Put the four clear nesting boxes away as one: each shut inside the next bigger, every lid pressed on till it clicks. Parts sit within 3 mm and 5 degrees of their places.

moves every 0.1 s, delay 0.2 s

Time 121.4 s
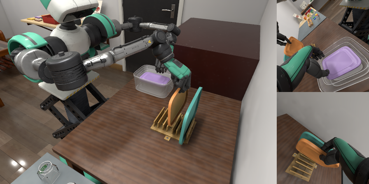C535 R539600404502600498588497452000t514540624i524554624m505553624r490543556l478542551e445557366 L530615480500600500550500586050t515486625i521421625m504420625r488420622l472418610e492576561

Rt500519492i499495499 L499500500
R498499501501501500500t500522491i498494499m500491496 L502498502
R492499502507505502500t501524489i498492497m500490495 L510490514
R483499505515510504500 L517481526
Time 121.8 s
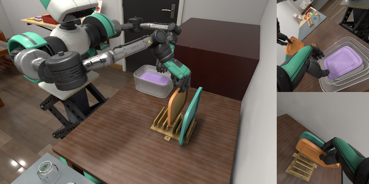C535 R538600404502600498588497452000t514540624i524554625m505553624r490543556l478542551e445557366 L530614481500600500550500586050t515486625i521421625m504420625r488420622l472418610e492576561

R475499508522514506500t501525489i498492497 L520477533
R470499509526517507500m500489495 L519478532
R468500509528518508500 L512486519
R467502510528518508500e481514480 L504495506
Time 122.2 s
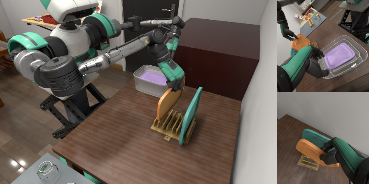C535 R529600408498596527576519438000t514541624i523554625m505553624r490543556l478542551e441561360 L538606493500600499550501587050t515486625i521421625m504420625r488420622l472418610e490573563

R468504510528519509500
R468506510528519509500
R469509511528518508500 L500500500
R471512511529518508500
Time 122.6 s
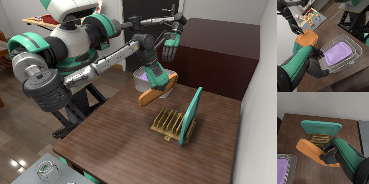C535 R515600414500577564553554435000t514541624i523554625m506553625r490543556l478542551e432568351 L539604495500600500550500586050t515486625i521421625m504420625r488420622l472418610e491573562

R472514511529519508500
R472516511529519508500
R472518512528518508500
R473520513528518508500e459522490
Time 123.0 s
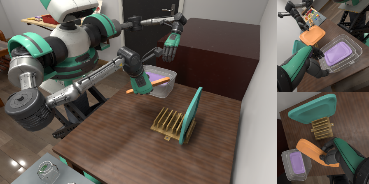C535 R504605420515546588529583452000t514541624i523554625m506553625r490543556l478542551e418580344 L539605495500600500550500586050t515486625i521421625m504420625r488420622l472418610e491574562

R473520513528518508500
R473520513528518507500
R476517512525516506500
R481513510519513505500
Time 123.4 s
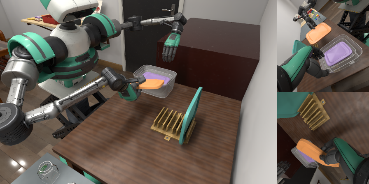C535 R493612425537511592510598484000t514541624i523554625m506553625r490543556l478542551e400589341 L539605495500600500550500586050t515486625i521421625m504420625r488420622l472418610e491573562

R489508506511507503500
hold
hold
hold
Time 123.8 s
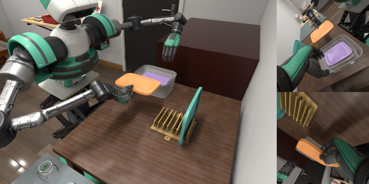C535 R488615428548496588504600502000t514541624i523554625m506553625r490543556l478542551e391592341 L539605495500600500550500586050t515486625i521421625m504420625r488420622l472418610e491573562

R508495514497500502500
R517490530493500504500
R524486544490500506500
R527486550488500507500e575507526
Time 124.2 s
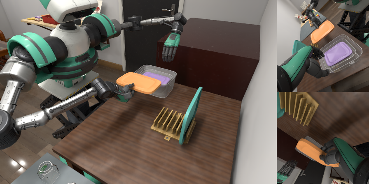C535 R493613436548504588500600495000t514541624i523554625m506553625r490543556l478542551e401592342 L539604494500600500550500586050t515486625i521421625m504420625r488420622l472418610e491573562

R522488542490500506500e561539544
R515491529493501504500e539556552
R512494520495502503500e527548552
R512494519495502503500e526532549
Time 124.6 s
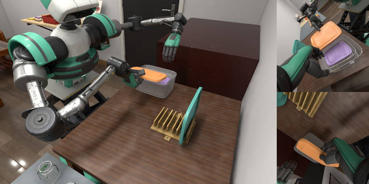C535 R501608453547519586492598482000t514541624i523554625m506553625r490543556l478542551e426605358 L540605495500600500550500586050t515486625i521421625m504420625r488420622l472418610e491574562

R513495522495501503500e526520547
R518499530494501504500e529511550
R521503537493501504500e530503552
R519507535493501504500e524497543
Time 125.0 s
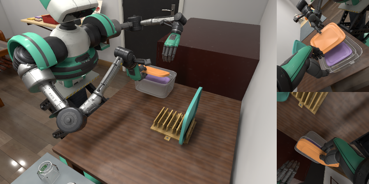C535 R507607461547528584488596475000t514541624i523554625m506553625r490543556l478542551e437615379 L539605494500600500550500586050t515486625i521421625m504420625r488420622l472418610e491573562

R515508527495501503500e516495529
R508506514
R502502503499500500500
hold
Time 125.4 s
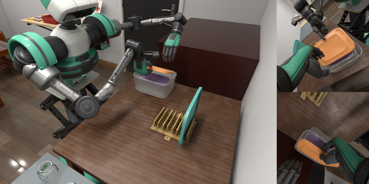C535 R513610473546536581483593468000t514541624i523554625m506553625r490543556l478542551e445613392 L539605495500600500550500586050t515486625i521421625m504420625r488420622l472418610e491573562

hold
R502504504501500499500
R504507507
R504509508500500499500e501499500
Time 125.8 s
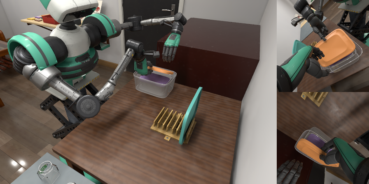C535 R513611474546535581484594468000t514541624i523554625m506553625r490543556l478542551e445613393 L539605495500600500550500586050t515486625i521421625m504420625r488420622l472418610e491573562

R504508507e501498498
R502508504500500499500e500500498
R500507501e498502498
R500507500e497502497
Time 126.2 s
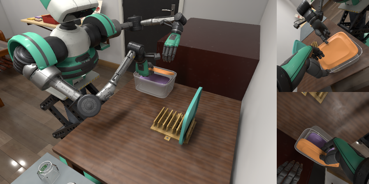C535 R515614477546535582485594468000t514541624i523554625m506553625r490543556l478542551e445613393 L539605495500600500550500586050t515486625i521421625m504420625r488420622l472418610e491573562

R500506500e498501497
R499503499
R498500497
hold
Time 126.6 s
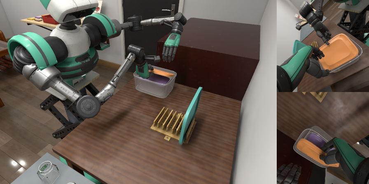C535 R515617477546535582485594468000t514541624i523554625m506553625r490543556l478542551e445614391 L539605495500600500550500586050t515486625i521421625m504420625r488420622l472418610e491574562

hold
hold
R500498500496501503500t501513495i500496498m500494497e505497509 Lt500506500i500494500m500494500r500494500l500494500
R500496501492501506500t501500500i500499500m500499500e510494519 Lt500511500i500489500m500489500r500489500l501493500
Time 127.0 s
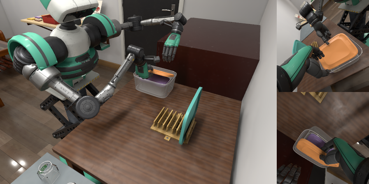C535 R515617476546535582485594468000t514541624i523554625m506553625r490543556l478542551e444614391 L539605495500600500550500586050t515486625i521421625m504420625r488420622l472418610e491574562

R500496502490500507500t500499500i500501500m500501500e512492522 Lt500516500i500484500m500485500r500484500l501490498
R500497502490500508500t499499500i499502500m500502500e512490521 Lt500517499i500483500m500483500r500486500l500488495
R501497502490501508500t499499500i500503500m500503500e512488520 Lt500514498i500487499m500486500r500487500l499488495
R500498502490501507500t500498499i500503500m500503500 Lt500508499i500493499l499490495
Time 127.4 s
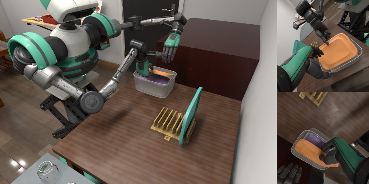C535 R515616476543549576476587457002t514538625i523556625m506554625r490543556l478542551e449611399 L539605495500600500550500586084t515503625i521403626m504404625r488404622l473407608e491574562

R500500501t500492499i500509500m500508500r500498503l500499501e506493511 Lr500495500
R500501500498500501500t501487500i500514500m500513500r500497504l501497503e501499505
Rt501483500i500517500m500517500r500498507l501498505
R500500500t501485500i500514500m500515500l500499503
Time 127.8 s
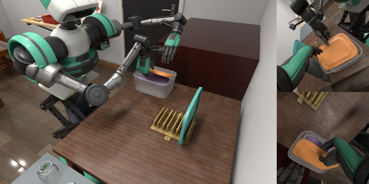C535 R515616476540559571471581449018t514531624i523565625m506563625r490541558l478540553e451608404 L539605495500600500550500586096t515511623i521396625m504396625r488395622l472400604e491573562

Rr500499503l500500502
R500499501t500495500r500500502l500500502
Rr500500502
Rr500500502
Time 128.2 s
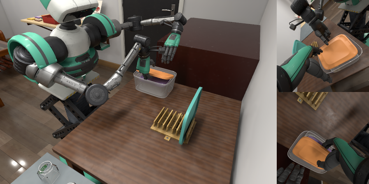C535 R515616477540559571471581449047t515516624i523579625m506578625r490540564l478539557e451608404 L539605495500600500550500586096t515511624i521396625m504396625r488395622l473399604e491573562

Rl501500502
R499499497r500500501
R490499484
R481496469498498500500
R483485464491490497500i500499500e500489468
